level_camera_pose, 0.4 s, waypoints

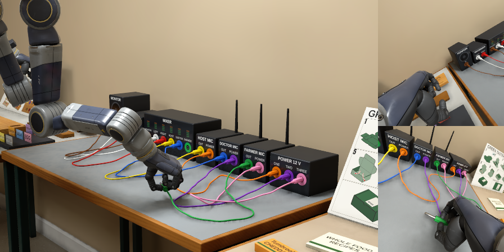R -65 480 1481, -6 98 21, 97 0 25, 0, tips 17 36 106, 19 57 108, 7 44 66, -10 40 59, -21 39 54. L -587 293 2235, 23 97 -6, -78 15 -61, 12, tips 17 -27 106, 17 -66 108, 6 -43 74, -10 -40 66, -22 -39 59. Base. Camera 504, 0 20 98, 100 0 0
R484620620494598521597500525000t500500500i500500500m500500500r500500500l500500500 L353573809523597494422515439012t500500500i500500500m500500500r500500500l500500500 B500500500

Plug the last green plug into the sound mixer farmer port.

R483606632495598520599503511000t503523484i505476481m500501496r500502497l500501499 L353573809523597494423515439013l501500499
